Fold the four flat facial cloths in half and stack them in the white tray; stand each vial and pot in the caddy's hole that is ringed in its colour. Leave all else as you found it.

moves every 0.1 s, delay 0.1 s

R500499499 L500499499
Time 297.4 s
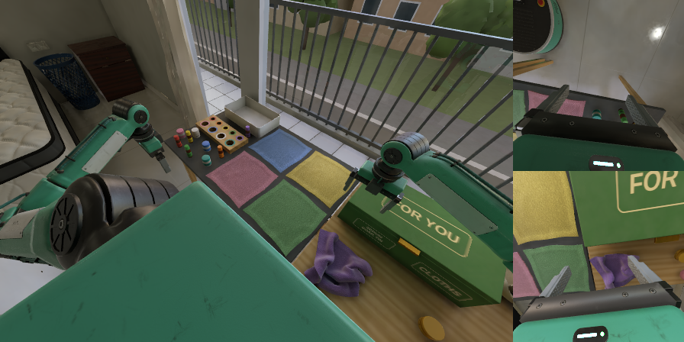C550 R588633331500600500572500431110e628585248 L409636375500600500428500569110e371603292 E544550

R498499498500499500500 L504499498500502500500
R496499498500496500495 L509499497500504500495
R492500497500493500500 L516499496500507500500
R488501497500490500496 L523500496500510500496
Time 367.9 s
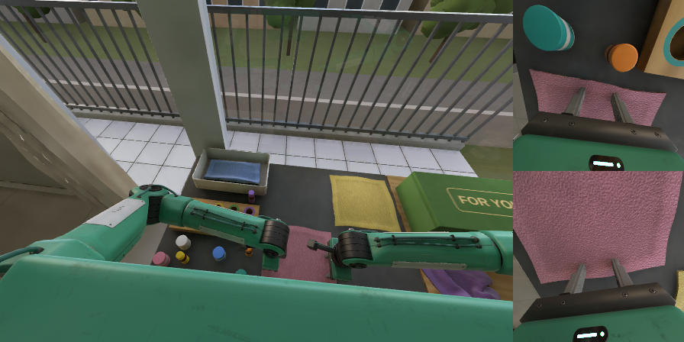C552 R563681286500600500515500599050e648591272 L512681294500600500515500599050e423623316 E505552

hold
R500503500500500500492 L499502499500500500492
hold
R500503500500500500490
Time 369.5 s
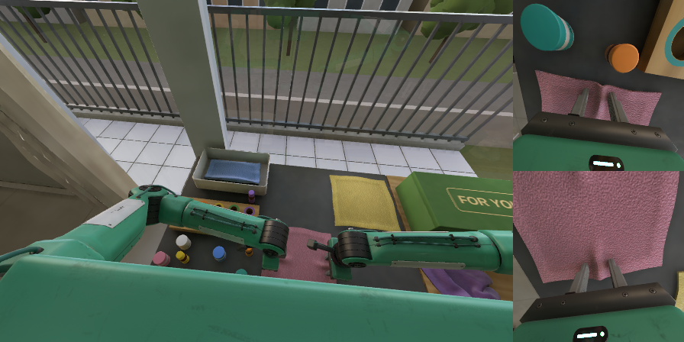C552 R563681287500600500515500599038e648591272 L513681294500600500515500599037e423623317 E505552

hold
R500500499
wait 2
R500502499 L500502500
R501504499500500500493 L500503500501500500492
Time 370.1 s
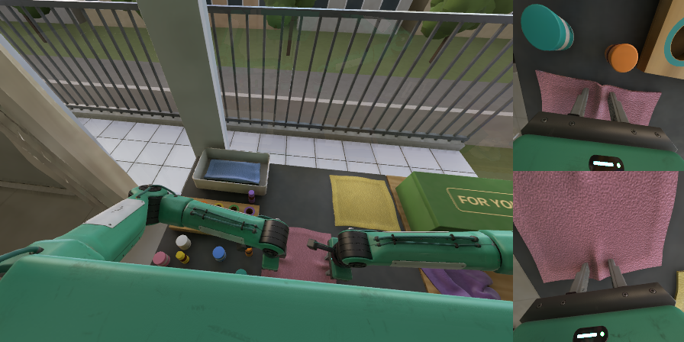C552 R563681287500600500515500599037e648591272 L513681294500600500515500599038e422623316 E505552

L500503500
hold
hold
R501503500501500499492 L500503499500500500493
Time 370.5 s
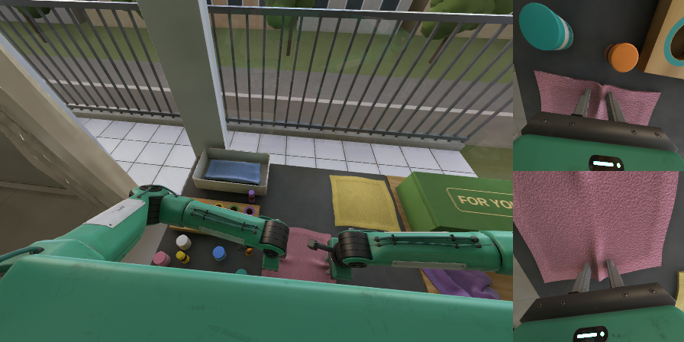C552 R563681287499600500515501599031e648591272 L513681294500600501515499599031e423623317 E505552

hold
R500503500500500500493 L499503499500500500493
hold
R500503500500500500493 L499503499499500500493
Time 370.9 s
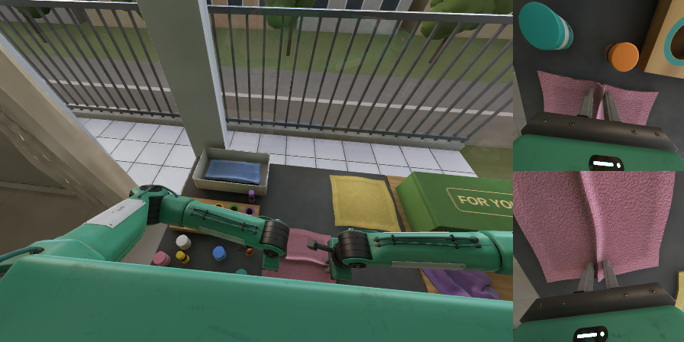C552 R563681287499600500515500599019e648591272 L513681294500600501515499599019e423623317 E505552

hold
R501503500501500499495 L499503499500500500495
hold
hold
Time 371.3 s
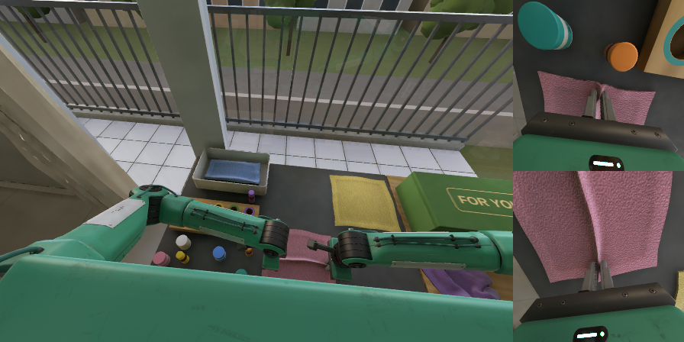C552 R563681287500600500514500599008e648592272 L513681295500600501515499599008e423623317 E505552

R500503500500501500500
hold
R501503500500500500500
hold
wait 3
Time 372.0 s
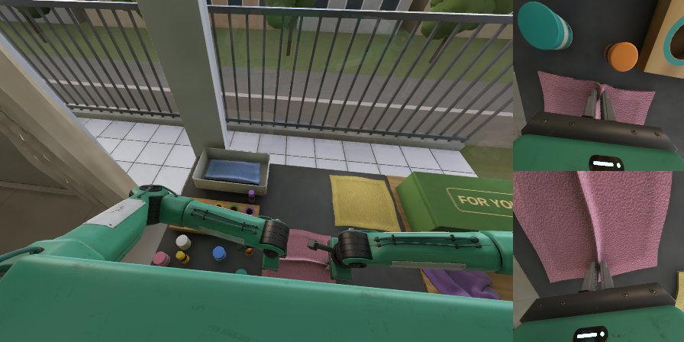C552 R563681287499600500515500599008e648591272 L513681295500600501515499599008e423623317 E505552

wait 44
R500499500 L499499499
R501494500 L499494499
R501488500500500500495 L499487499
R500480500 L499480500500500500495
R499474501 L499475501
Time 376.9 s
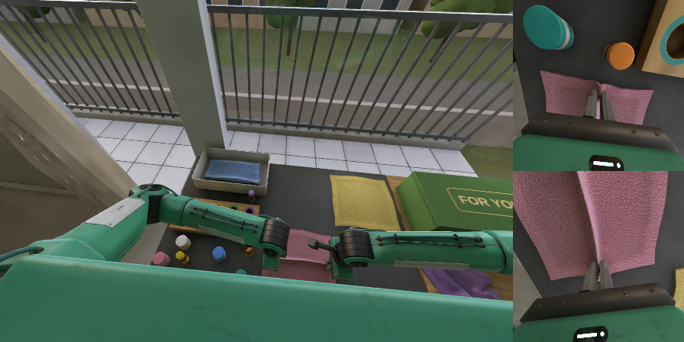C552 R564678287499600500515500599004e649590271 L513678294500600501515499599007e423622317 E505552

R499471502 L499471502
R500470503500500499500 L499470503
R501470504 L500470504
R501471505 L500471506
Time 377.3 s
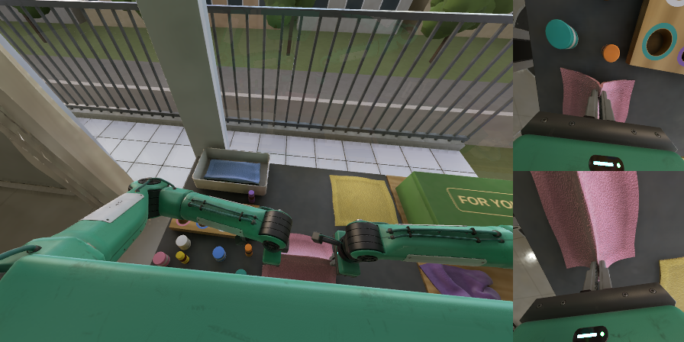C552 R564666288500600500515500599004e651585271 L513666295500600501515499599004e424619320 E505552

R501470507e504483503 L500470507
R501471510e503482504 L501471510e504480515
R502473513 L501473512e504470521
R501476516 L501476516e501472518
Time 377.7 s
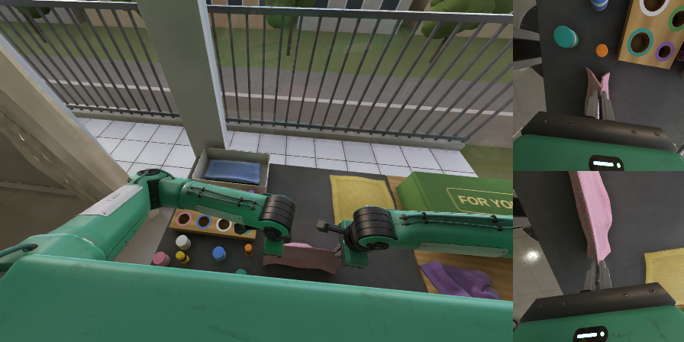C552 R564654291500600500515500599004e652578272 L514654299500600501515499599004e426613325 E505552

R501478519 L500478519e498479512
R500480522 L499480523
R500482524 L499482524
R500484525 L499484525500500500500
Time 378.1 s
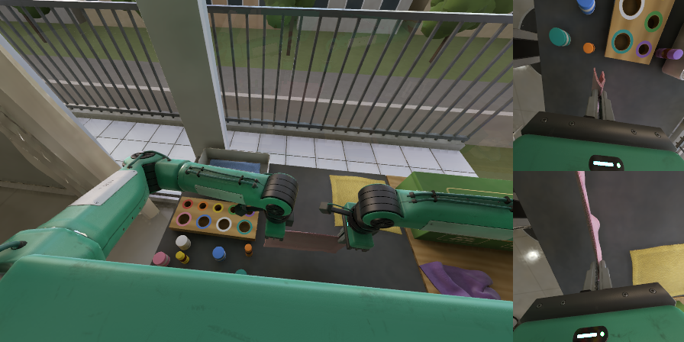C552 R565644300500600500515500599004e652573274 L514644307500600500515500599004e425603331 E505552

R500484525 L500484526
R500484525 L500485526
R500484525 L499484525
R500484525 L499484525
